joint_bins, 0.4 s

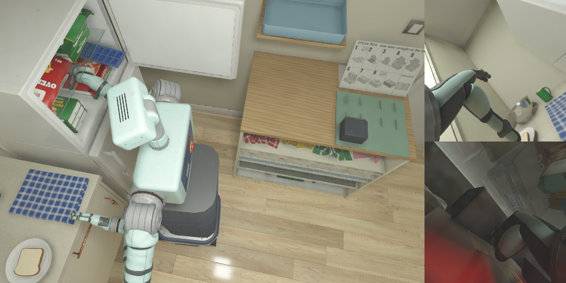R joints 32 12 27 87 -2 -42 24, 627 -469 1203, 68 -31 -67, 57 -36 74, 0, tips 18 37 68, 14 40 105, 5 37 62. L joints 1 64 -65 137 73 91 -101, 317 229 1114, 88 1 -47, -47 0 -88, 81, tips 13 26 94, 17 -104 94, 4 -104 95. Torso joints 439. Base. Camera -232 381 2250, 5 -44 -90, -100 -10 -1

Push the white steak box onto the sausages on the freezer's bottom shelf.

132 132 127 118 125 133 133 0 128 128 128 128 128 128 128 128 128 128 128 128 128 128 128 128 255 128 128 128 128 128 128 128 128 128 128 128 128 128
